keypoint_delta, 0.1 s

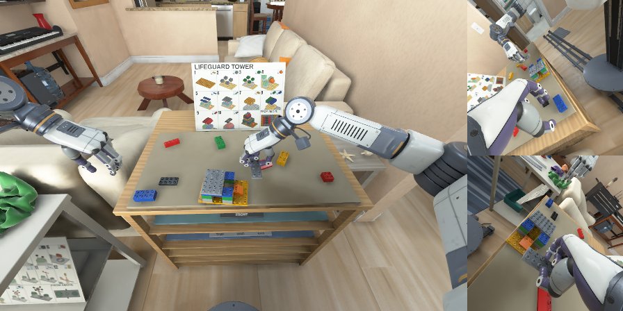R 73 432 384, 2 100 0, -100 2 -3, 8, tips 18 31 106, 18 62 109, 7 44 68, -10 42 60, -22 40 54. L -352 357 307, 0 100 0, -100 0 0, 43, tips 15 -18 124, 24 -76 126, 7 -76 125, -10 -40 66, -21 -40 59. Base. Head 0 45. Camera 521, 0 71 71, 100 0 0

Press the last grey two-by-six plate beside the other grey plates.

R450500471493500498502500502t500502499i501496498m500500500r500500500l500500500 L500500500504501500495501500t500501500i501500500m500500500r500500499l500500500 B500500500
